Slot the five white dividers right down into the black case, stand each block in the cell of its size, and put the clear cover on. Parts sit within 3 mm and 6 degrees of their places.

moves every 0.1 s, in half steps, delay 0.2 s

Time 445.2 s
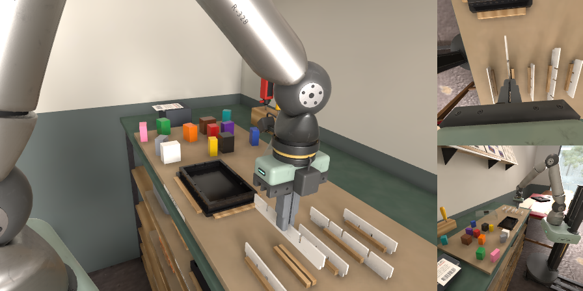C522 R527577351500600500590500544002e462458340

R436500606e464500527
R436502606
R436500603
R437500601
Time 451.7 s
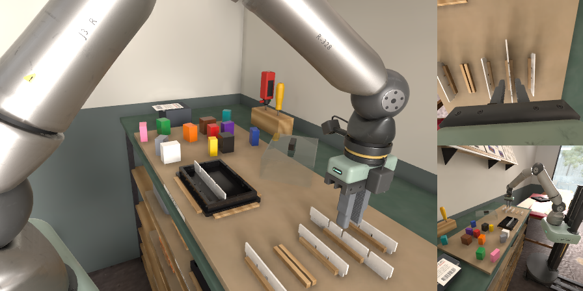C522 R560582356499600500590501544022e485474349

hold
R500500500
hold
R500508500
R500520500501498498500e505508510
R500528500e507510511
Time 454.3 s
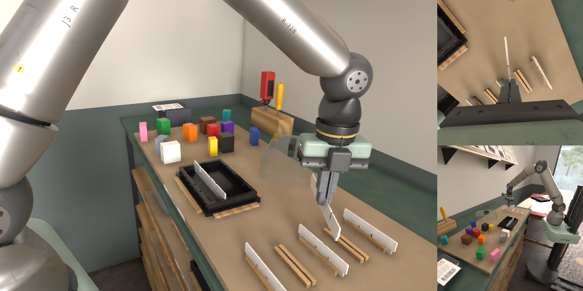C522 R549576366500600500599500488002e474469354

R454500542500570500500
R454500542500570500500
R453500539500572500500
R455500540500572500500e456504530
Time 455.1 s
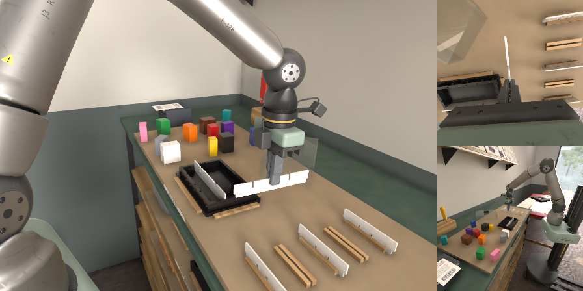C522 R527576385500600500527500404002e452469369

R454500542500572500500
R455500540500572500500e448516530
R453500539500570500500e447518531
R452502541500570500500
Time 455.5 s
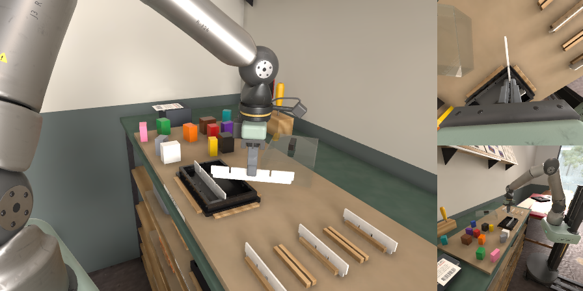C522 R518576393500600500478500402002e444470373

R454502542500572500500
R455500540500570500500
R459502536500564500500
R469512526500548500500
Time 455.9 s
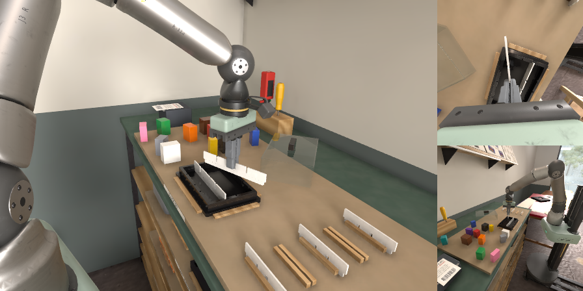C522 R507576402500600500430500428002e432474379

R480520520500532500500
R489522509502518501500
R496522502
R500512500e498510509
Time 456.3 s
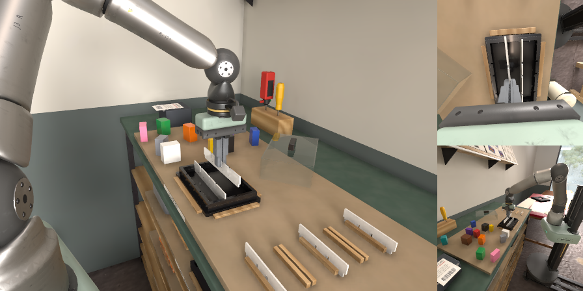C522 R501579408500600500411500455002e425479384

R500504500e495508506
R500500500498500499500e497502503
hold
hold
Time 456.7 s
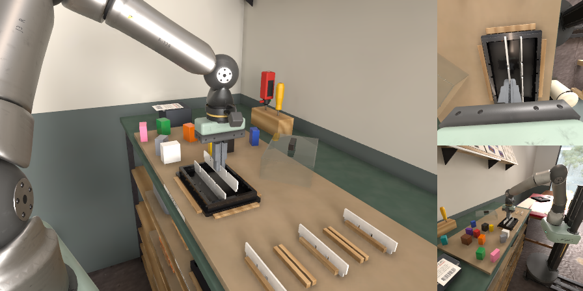C522 R501582408500600500410500456002e424480385

R500508500
R500516500
R500520500
R498516499
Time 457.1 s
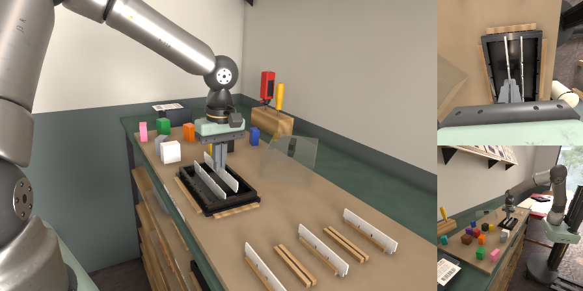C522 R501583408500600499410500456002e425481386

R498512499
R500508500
hold
hold
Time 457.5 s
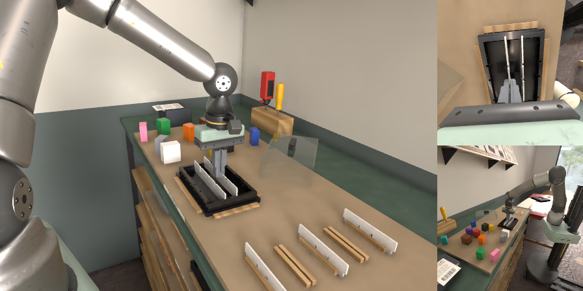C522 R501586408500600500410500456002e426482387

hold
R500504500
R500510500
R500510500
R500506500
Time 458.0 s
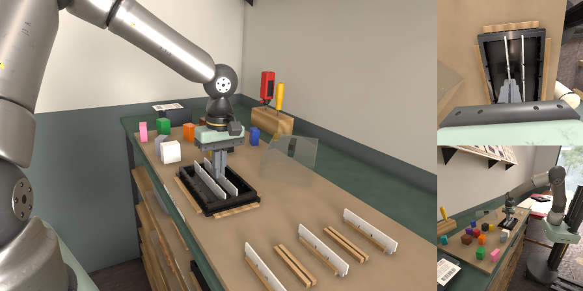C522 R501587408500600499410500456002e426483388

R499504502500500500500
hold
hold
R499504502500500500513
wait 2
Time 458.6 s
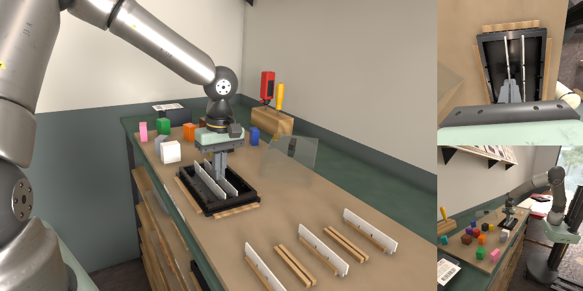C522 R501588408500600500410500456002e426483388

hold
R500492500
R500480500
R501470496500500500507
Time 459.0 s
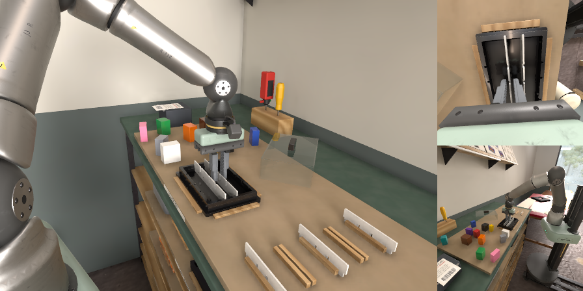C522 R501588408500600500410500456015e426483388

R503466487
R510472467
R517486433e513480479
R525496409e522476474
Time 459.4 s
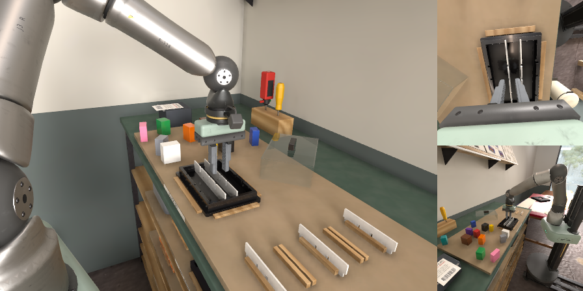C522 R502581404500600500410500456022e426478384

R530500391e533472470
R530500381e540470469
R530500381e544472467
R529500383e547476467
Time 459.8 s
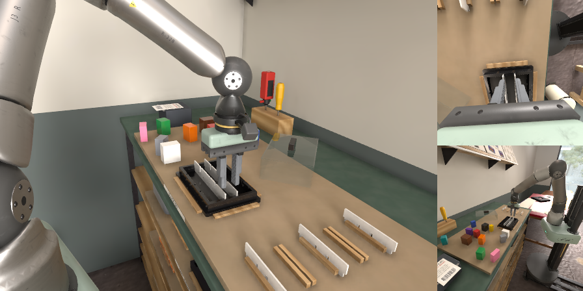C522 R507581384500600500410500456022e430474379

R530500381e551480468
R530500381e554484467
R531500384e557488467
R526500401
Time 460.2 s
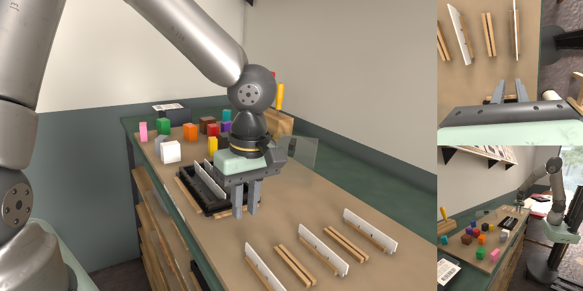C522 R515581354500600500410500456022e444467369

R520500428
R511504457
R504512480
R501512496
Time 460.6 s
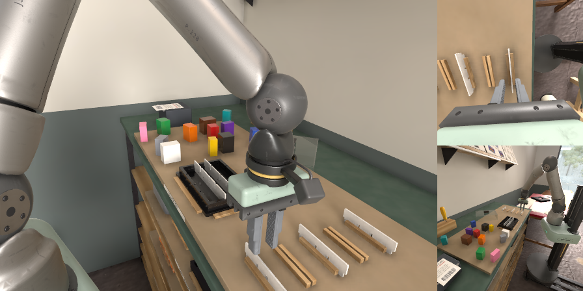C522 R519581338500600500410500456022e452466364

hold
hold
R500500500
hold
R500508500
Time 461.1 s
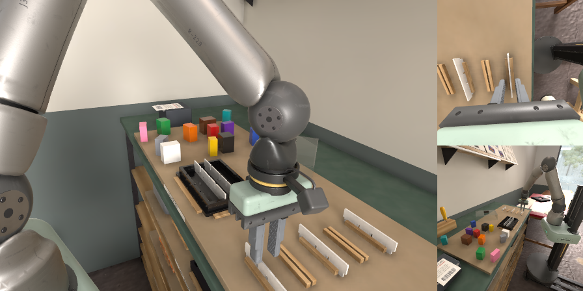C522 R519583337500600500410500456022e455466364

R500520500500500503500
R500528500
R500530500
R497522500
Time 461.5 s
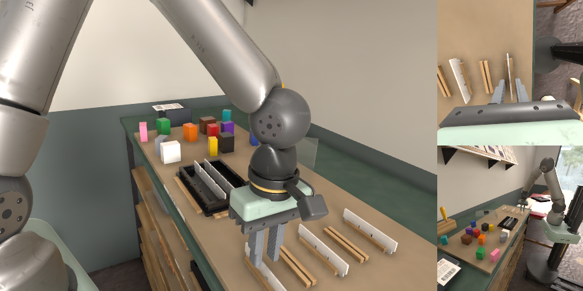C522 R519586337499600500410499456022e458468365

R500512500
hold
hold
R500500500500500500478
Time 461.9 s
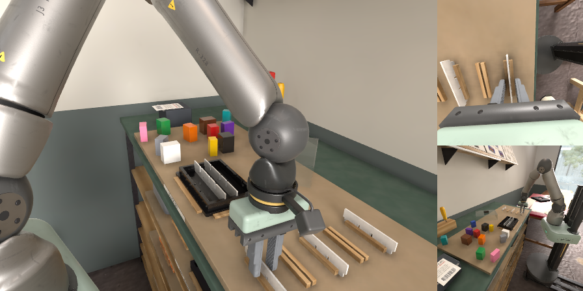C522 R519590337499600500410499456022e460469366

hold
hold
hold
hold
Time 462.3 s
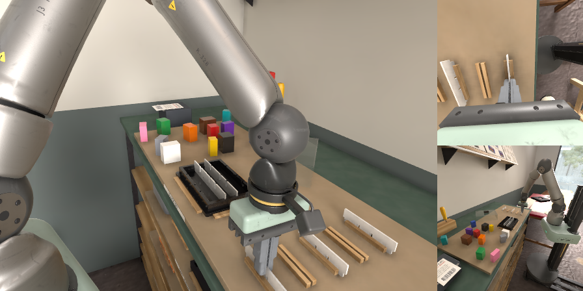C522 R519590337499600500410499456002e460469366

hold
R500490500
R499474502
R498452509500496500500
R494436519500488500500e445476487
R485450545500474500500
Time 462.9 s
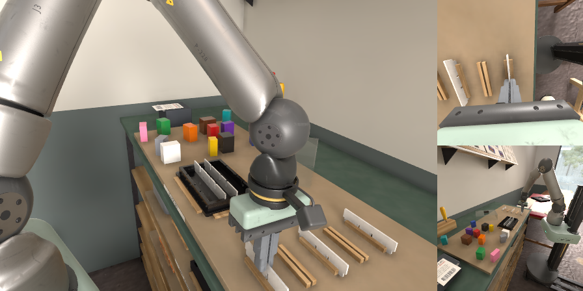C522 R519586337499600500410499456002e455467364

R475474576500458500500
R468490596500446500500
R465498609500440500500
R462500615500436500500
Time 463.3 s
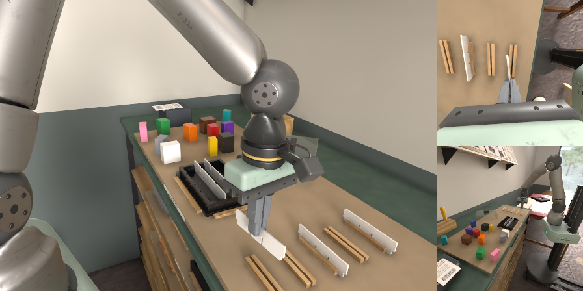C522 R516577347499600500421499439002e446463362

R461500617500436500500
R462500615502436501500e474504512
R463500613502436501500e480508517
R461500614502436501500e484510518
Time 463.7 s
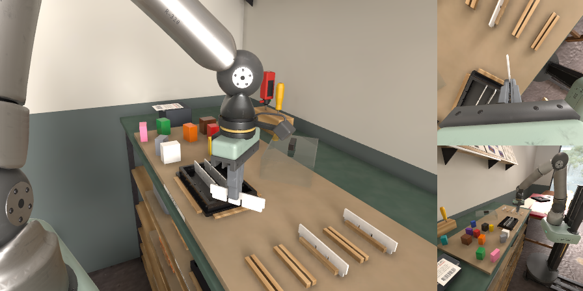C522 R506576375500600499464499407002e436463363

R461500614502436501500e486514522
R463502611503438500500
R466502605503442500500
R472502582502456501500
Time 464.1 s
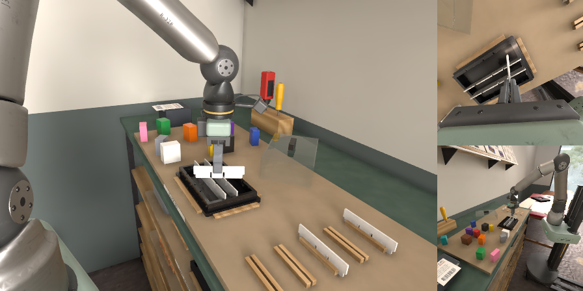C522 R498576401500600499513499401002e432466368

R482504555500470500500
R492510528500484500500
R498516509
R500512500
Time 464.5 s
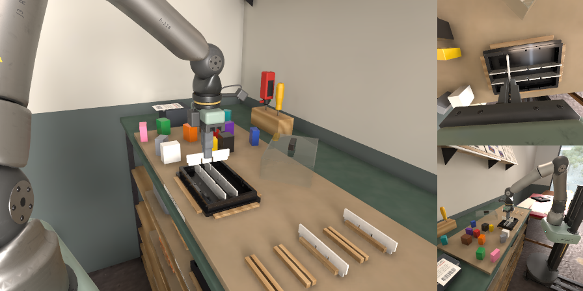C522 R493577417500600499543499410002e432469373

hold
R500500500
hold
hold
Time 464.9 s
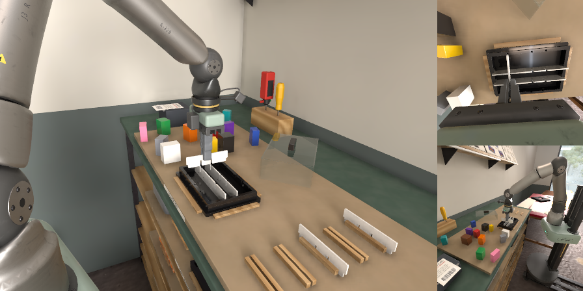C522 R493579417500600499543499410002e433469373

R500508500
R498518499
R498522499
R500520500
R500514500
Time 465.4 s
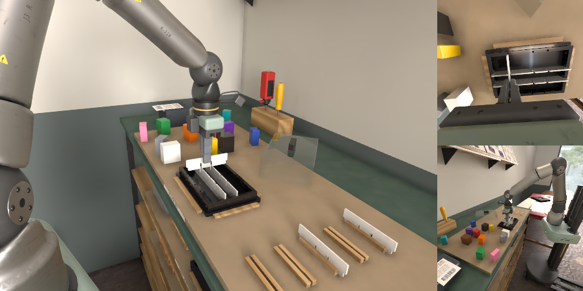C522 R492582417500600499543499410002e433470374

R500508500502498501500
R500504500
R500502500500500500500
hold
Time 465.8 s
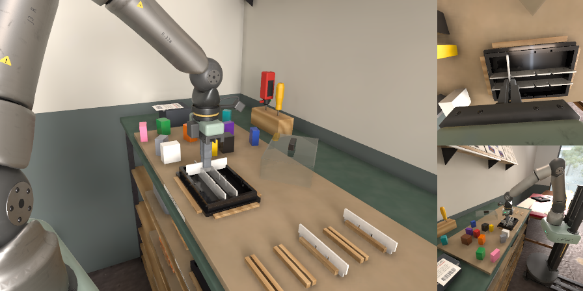C522 R492585417499600500544500410002e434471376

hold
hold
R500504500
R500508500
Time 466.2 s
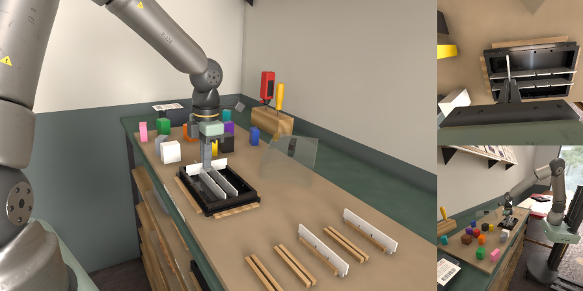C522 R492585417499600500544500410002e434471376

R500508500
R500506500
hold
hold
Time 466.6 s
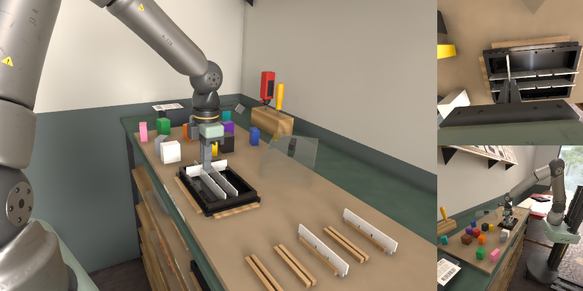C522 R492586417499600500544500410002e434472376

hold
R500504500
R500510500
R500510500
R500506500
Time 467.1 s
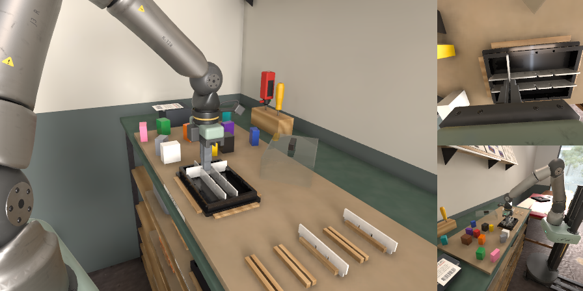C522 R492587417499600500544500410002e435472377

hold
hold
R500504500500500500513
hold
hold
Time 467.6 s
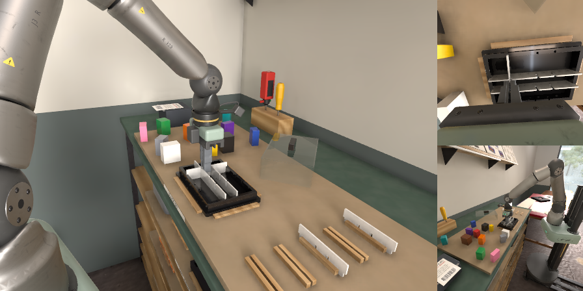C522 R492588417500600500544500410002e435473377

hold
R500492500e493500502
R500482500
R498472499
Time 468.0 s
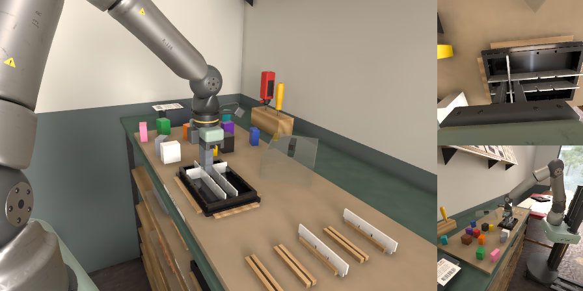C522 R493588417500600500544500410015e434473378

R503464497500498500500
R512470486500490500500
R527486468500478500500
R544498446500464500507
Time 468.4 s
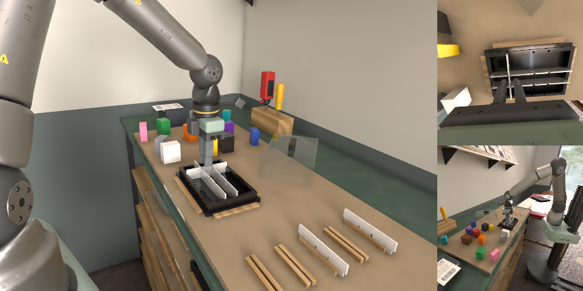C522 R493582417500600500546500411015e433470375

R558500426500452500500
R568500414500446500500
R571500411500442500500e553488466
R571500411500440500500e551492468
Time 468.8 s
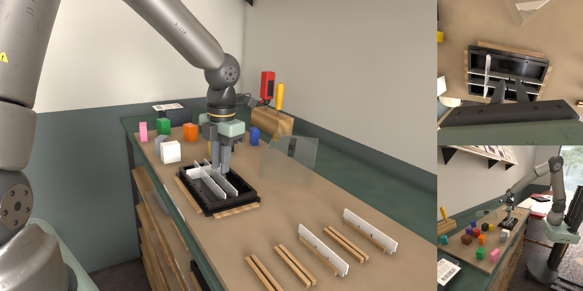C522 R506581400500600500574500433022e444465366

R571500411500440500500
R573498412500442500500
R571500411498442499500
R571500411498440499500
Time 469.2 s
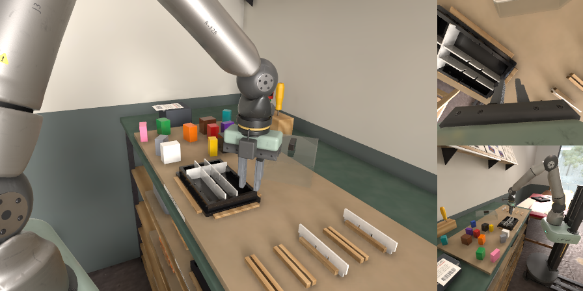C522 R522581380499600500596501472022e456464358

R571500411500440500500
R570500412500442500500e552508470
R567500415500446500500
R555500429500454500500
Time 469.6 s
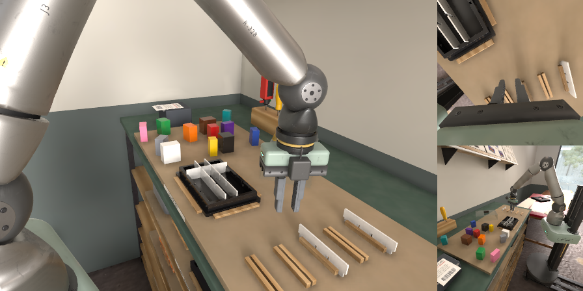C522 R537581360500600500598500518022e468465351

R540500450501466498500
R523506473500480497500
R510512488498492499500
R503512497
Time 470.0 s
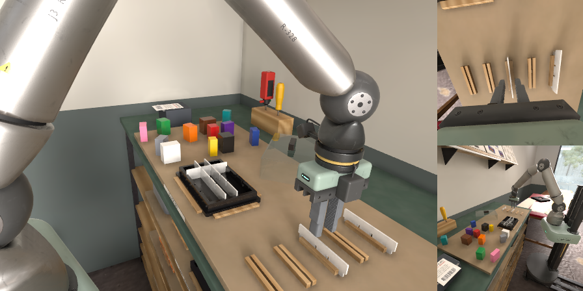C522 R547581348500600500590500543022e476466345

hold
hold
hold
R499514502
R497526500
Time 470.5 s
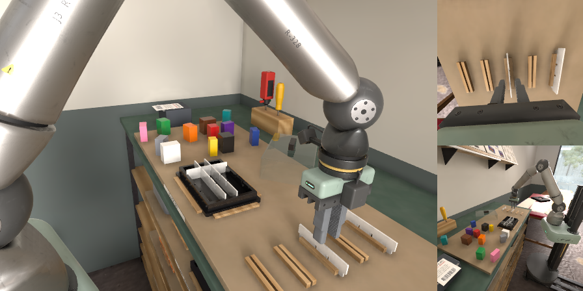C522 R547583348500600500590500544022e477467346

R498530499
R500526500501500498500
R499518502
hold
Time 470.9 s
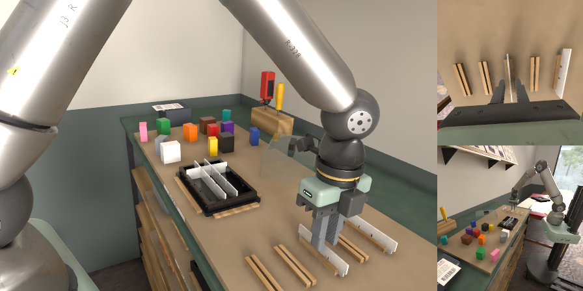C522 R547588348500600500590500544022e480469347

hold
R500500500500500500478
hold
R500502500
